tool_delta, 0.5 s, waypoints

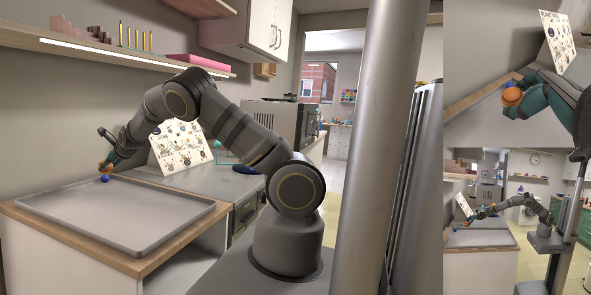R -378 248 879, -71 70 8, 11 0 99, 40, tips 13 13 104, 17 65 105, 3 65 105. Base. Camera 348, 1 18 98, 100 -5 0

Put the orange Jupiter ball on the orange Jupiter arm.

R422570377494500506485t499511499i500493499m500496499 B500500500
